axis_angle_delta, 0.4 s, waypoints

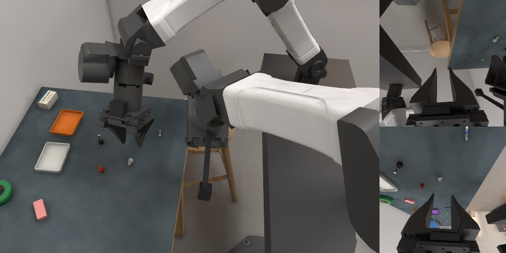R 467 -52 75, 7 49 -87, -98 17 2, 38. L 304 -31 111, 9 -54 -83, 99 12 2, 27. Camera 288 394 673, 7 -64 -76, -99 -12 1

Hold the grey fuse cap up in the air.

right position: 0.5 0.3 -1.1; rotation: 0.24 -0.48 0.84 0.1
left position: 0.0 0.0 0.0; rotation: -0.11 0.49 0.86 0.1
